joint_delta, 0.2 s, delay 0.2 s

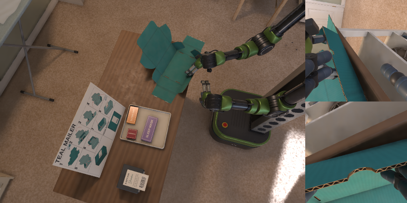R joints -38 22 79 -37 -112 -36, 570 36 33, 44 4 -90, 29 94 18, 65, tips 0 -42 145, 12 41 147, -12 41 146. L joints 16 -3 110 21 -106 -84, 470 169 67, 24 -83 -50, -14 48 -86, 66, tips 0 42 145, 12 -40 147, -12 -41 147. Torso joints 631. Base. Camera 602 766 1197, 11 -36 -93, -96 -27 -1

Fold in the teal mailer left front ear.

R489451571488510445501t500500500i500500500m500500500 L500500499500501500499t500499500i500500500m500500500 B500500500
